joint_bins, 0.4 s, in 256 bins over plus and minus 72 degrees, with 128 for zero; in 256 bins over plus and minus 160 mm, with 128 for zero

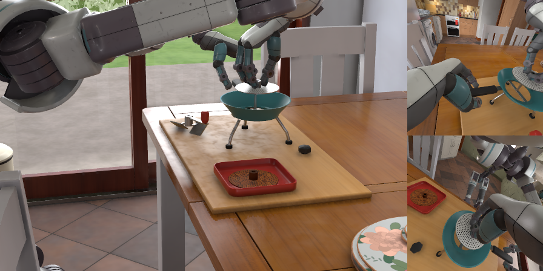R joints -27 133 62 91 140 -101 -119, 667 -270 959, 0 -1 -100, -93 36 0, 7, tips 21 45 152, 34 73 154, 9 73 153. L joints 102 34 -61 106 73 -58 53, 743 -98 901, -25 -56 -79, -91 41 0, 30, tips 21 -33 153, 30 -83 155, 6 -83 154. Torso joints 278. Camera -465 -1500 1406, 58 74 -34, 79 -61 1

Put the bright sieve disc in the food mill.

127 129 128 128 128 129 128 0 128 128 128 128 128 128 128 128 128 128 128 128 128 128 128 128 63 128 128 128 128 128 128 128 128 128 128
